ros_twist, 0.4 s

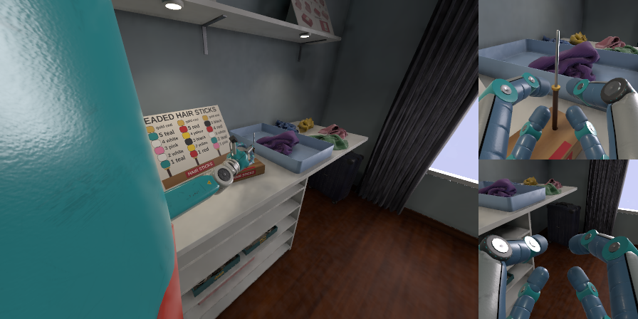R 320 -29 147, 85 53 0, 38 -61 -70, 30, tips 0 -22 123, 22 0 123, 0 21 123, -22 0 123. L 457 550 143, 85 53 5, 33 -59 73, 24, tips 0 19 123, 19 0 123, 0 -19 123, -19 0 123. Base. Head 58 28. Camera 124 77 407, 47 75 -47, 85 -53 0

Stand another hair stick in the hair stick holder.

right_twist: {linear: {x: 0.000, y: 0.000, z: 0.000}, angular: {x: 0.00, y: 0.00, z: 0.00}}
right_gripper: {position: 0.029}
right_thumb: {thumb_x: 0.000, thumb_y: 0.000, thumb_z: 0.000}
right_index: {index_x: 0.000, index_y: 0.000, index_z: 0.000}
right_middle: {middle_x: 0.000, middle_y: 0.000, middle_z: 0.000}
right_ring: {ring_x: 0.000, ring_y: 0.000, ring_z: 0.000}
left_twist: {linear: {x: 0.010, y: -0.006, z: 0.008}, angular: {x: 0.03, y: 0.02, z: -0.05}}
left_gripper: {position: 0.025}
left_thumb: {thumb_x: 0.000, thumb_y: 0.000, thumb_z: 0.000}
left_index: {index_x: 0.000, index_y: 0.000, index_z: 0.000}
left_middle: {middle_x: 0.000, middle_y: 0.000, middle_z: 0.000}
left_ring: {ring_x: 0.000, ring_y: 0.000, ring_z: 0.000}
cmd_vel: {linear: {x: 0.000, y: 0.000}, angular: {z: 0.000}}
head: {pan: 0.00, tilt: 0.00}
